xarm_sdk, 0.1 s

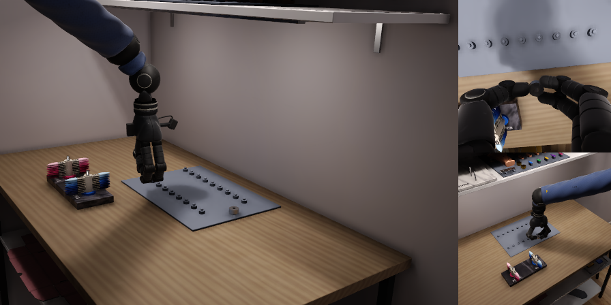R 566 -752 74, 0 -1 -100, -73 -68 1, 13, tips 0 -19 158, 15 17 160, -15 16 160. Base. Camera -593 -1292 534, 92 26 -29, 28 -96 3
arm.set_servo_cartesian([566.5, -752.4, 73.5, 179.6, -0.6, -47.3])
arm.set_gripper_position(72)
arm.move_thumb(0.0, -18.9, 157.9)
arm.move_index(15.2, 16.8, 160.0)
arm.move_middle(-15.2, 16.3, 159.9)
base.move(0.0, 0.0, 0.0)

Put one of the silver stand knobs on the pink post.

arm.set_servo_cartesian([579.5, -699.7, 84.9, 179.7, 0.2, -33.8])
arm.set_gripper_position(0)
arm.move_thumb(0.0, -14.6, 156.2)
arm.move_index(15.2, 12.3, 158.3)
arm.move_middle(-15.2, 13.0, 158.2)
